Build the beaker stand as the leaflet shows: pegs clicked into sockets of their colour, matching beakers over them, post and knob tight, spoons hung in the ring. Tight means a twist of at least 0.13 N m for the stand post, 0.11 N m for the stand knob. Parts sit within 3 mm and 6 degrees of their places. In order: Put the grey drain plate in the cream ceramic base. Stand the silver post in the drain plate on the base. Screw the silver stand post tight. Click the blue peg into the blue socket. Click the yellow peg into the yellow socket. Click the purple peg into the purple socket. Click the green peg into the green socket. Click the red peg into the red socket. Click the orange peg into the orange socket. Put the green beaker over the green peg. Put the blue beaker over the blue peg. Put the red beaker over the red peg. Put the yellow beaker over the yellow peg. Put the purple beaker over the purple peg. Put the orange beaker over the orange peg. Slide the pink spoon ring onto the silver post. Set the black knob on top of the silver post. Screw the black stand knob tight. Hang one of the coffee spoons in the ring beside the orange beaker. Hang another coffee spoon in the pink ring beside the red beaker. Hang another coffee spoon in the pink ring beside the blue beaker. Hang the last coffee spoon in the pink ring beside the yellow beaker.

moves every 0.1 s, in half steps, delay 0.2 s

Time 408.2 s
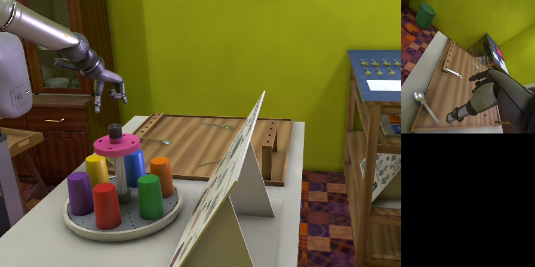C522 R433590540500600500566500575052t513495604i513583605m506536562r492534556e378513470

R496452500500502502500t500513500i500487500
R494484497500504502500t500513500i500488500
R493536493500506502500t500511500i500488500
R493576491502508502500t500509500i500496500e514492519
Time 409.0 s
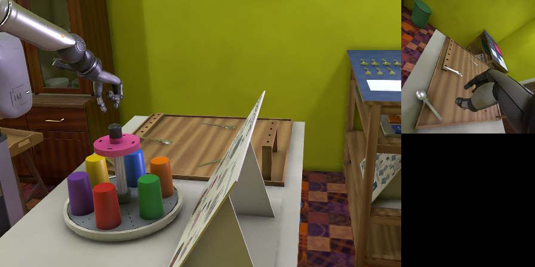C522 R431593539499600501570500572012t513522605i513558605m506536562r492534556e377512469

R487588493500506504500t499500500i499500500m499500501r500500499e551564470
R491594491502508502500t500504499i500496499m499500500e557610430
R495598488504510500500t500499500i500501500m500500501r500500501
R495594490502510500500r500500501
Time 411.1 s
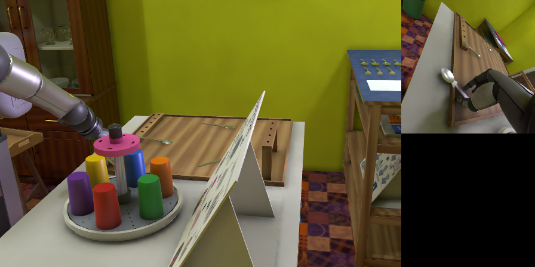C522 R428630535497600503576500565009t513524604i513555606m506536562r492534556e393542461

Rt500504500i500495500
Ri500494500
Rt500505500
Rt500504500i501493499
Rt500504500i501493499
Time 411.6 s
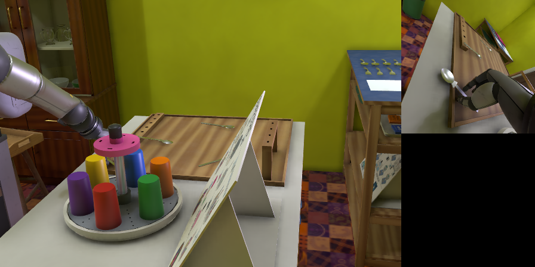C522 R428630536497600503576500565005t513526604i513551606m506536562r492534556e393543461

Rt500504500i501494500
Rt500502500i501497500
Rt500503499i501496498m500500499r500500499
R500498502t500507497i501493496m500500497r500500497
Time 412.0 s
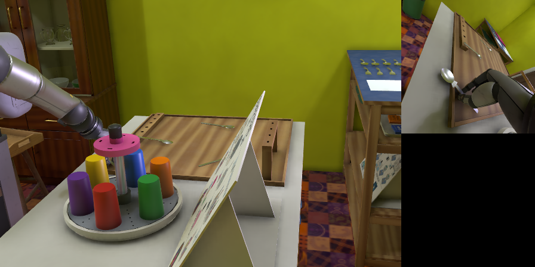C522 R428630535497600503576500565000t513529605i514547606m506536562r492534556e393543461

R500488502i501494497
R500474500t501509497i501494497m500500497
R508458499498500498500t501510498i501492498m500500497r500500498
R522452498r500500498
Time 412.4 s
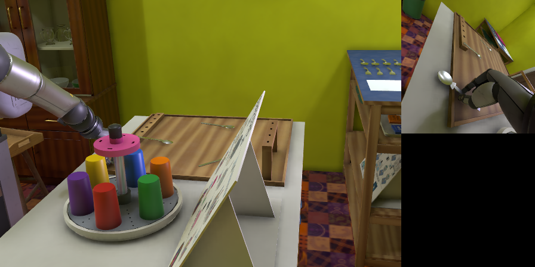C522 R429629535497600503576500565000t512530604i514545605m506536560r492534553e393542461

R546462495496502496500
R567478491493500495500t502508498i502490496m500500497r500500498
R583498487493502495500e527472543
R589510484493500493500
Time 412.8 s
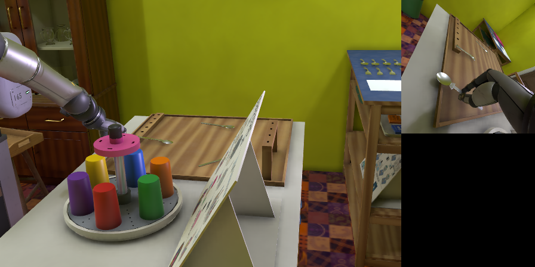C522 R433623534499600502577500564000t512531605i513546606m506536557r492534551e392535463

R575514488493500495500i501491497m500501499r500501498
R553512490
R530506497498500496500
R512502499
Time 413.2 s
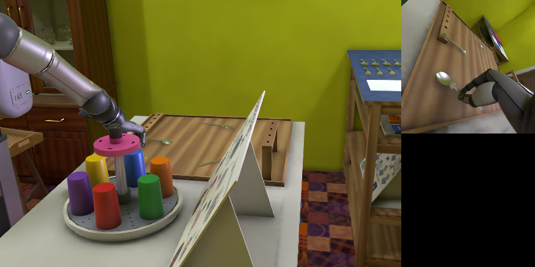C522 R447624532501600498577500564000t513531605i514546606m506537555r492534549e396531470

hold
hold
hold
R498502502
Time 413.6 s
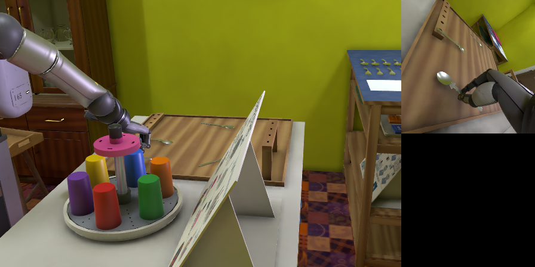C522 R449625531503600497577500564000t513531605i514546606m506537554r492535548e398532472

R498504502
R498508502
R498510502
R498510502
R500508502
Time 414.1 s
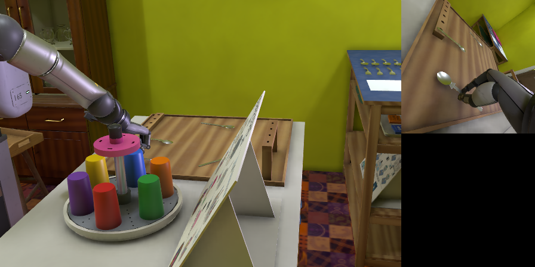C522 R449625531503600497577500564000t513531605i514546606m506537554r492535548e398533471

R500506502
hold
hold
hold
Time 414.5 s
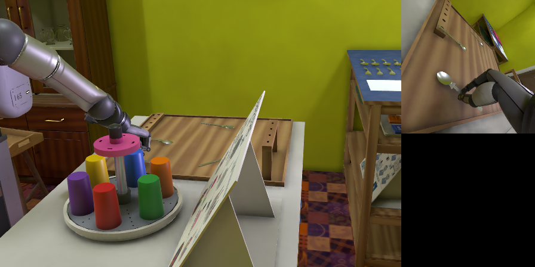C522 R449627531503600497577500564000t513531605i514546606m506537554r492535548e399535470

Rt500507498i501493498r500501500
Rt500502499i500498499
Rt500499500i500501500r500499500
Rt501498500i500502500r500499500
Rt501497500i500503500
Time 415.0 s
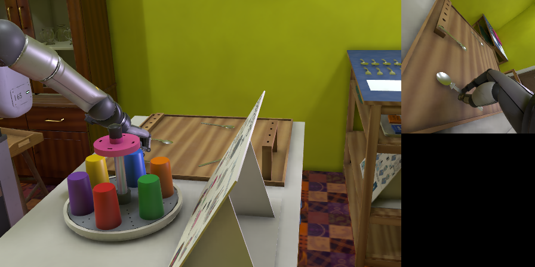C522 R449627531503600497577500564000t513530605i513546606m506537554r492535548e399535470

Rt500496500i499504500
Rt500493500i499509500m500499503r500500503
Rt499495500i499507500m500499504r500499505
Ri500505499m500500504
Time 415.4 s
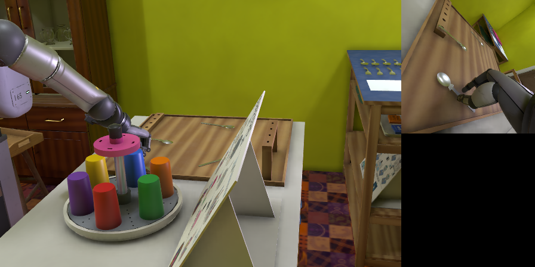C522 R449627531503600497577500564003t513527605i513549606m506537555r492534548e399535470

R498498502m500501503r500500504
Rm500501503
Rr500500502
hold
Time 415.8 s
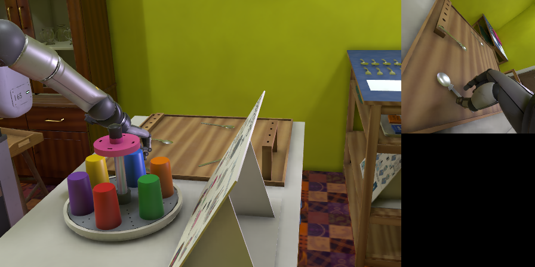C522 R449627531503600497577500564011t512523605i513556605m506537559r492534554e399535470

Rm499500501
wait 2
Rm500499501
R500494500
R500490500
R500480502
R498472502
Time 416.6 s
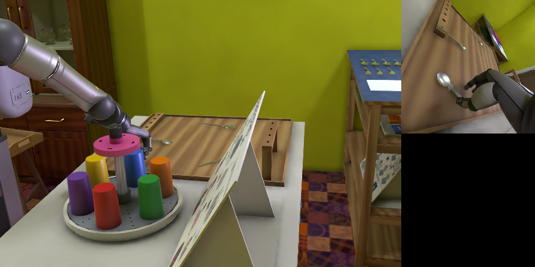C522 R449627531503600497577500564011t512522605i513556605m505537562r492533555e399535470

R498464502
R498462502
R498472502
hold
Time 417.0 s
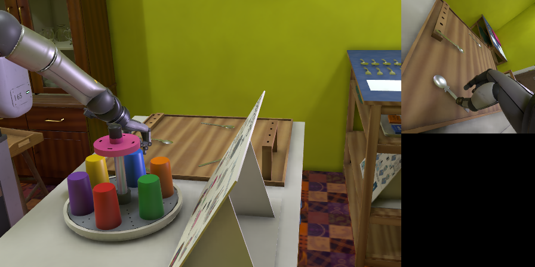C522 R449622531503600497577499564011t512522605i513556605m505537562r492533555e397530472

R500494502
hold
hold
hold
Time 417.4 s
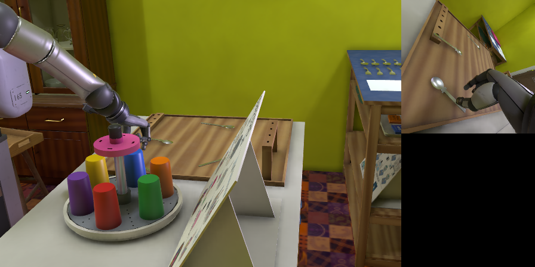C522 R449620531503600497577499564011t512522605i513556605m505537562r492533555e396526473

Ri499501501
Rt500493501i499509502
Rt500481501i499521501
Rt500472499i500528498
Rt501473498i501524497
hold
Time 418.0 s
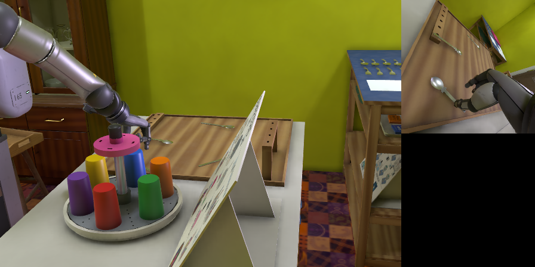C522 R449620531503600497577500564028t512512606i512569607m505536562r492533555e396526473

Rt500491498
hold
hold
R503490512t500509500i499493501
R509480525t500511496i499489496
